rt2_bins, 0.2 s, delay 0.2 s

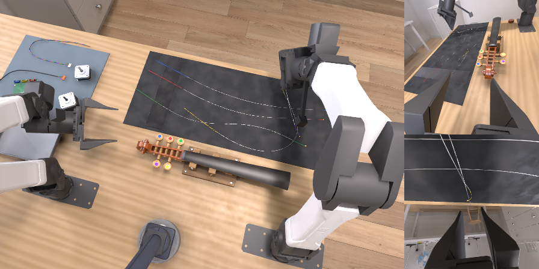R 495 -234 44, 51 22 -83, -41 91 -1, 35. L 233 181 105, 31 -88 -35, -91 -18 -37, 75. Camera 45 -99 758, 32 9 -94, 25 -97 0

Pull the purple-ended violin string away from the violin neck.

0 133 129 126 126 131 128 136 128 128 128 128 128 128 0
